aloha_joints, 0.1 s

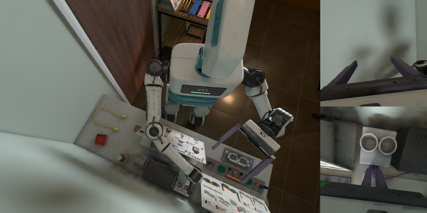R joints 73 -1 -91 50 -104 78 70, 548 3 41, 3 -1 -100, -30 -95 0, 12. L joints 53 33 -10 135 -118 73 14, 466 78 554, 69 -72 -7, -73 -68 -12, 128. Torso joints 388. Base. Camera 478 -151 1151, -32 -6 -95, -10 99 -3
[0.920, 0.572, -0.178, 2.363, -2.051, 1.276, 0.247, 1.00, 1.280, -0.018, -1.589, 0.869, -1.812, 1.364, 1.223, 0.09, 0.388, 0.000, 0.000, 0.000]

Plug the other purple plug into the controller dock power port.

[0.920, 0.572, -0.177, 2.365, -2.052, 1.277, 0.249, 1.00, 1.279, -0.019, -1.587, 0.867, -1.806, 1.369, 1.220, 0.25, 0.388, 0.000, 0.000, 0.000]
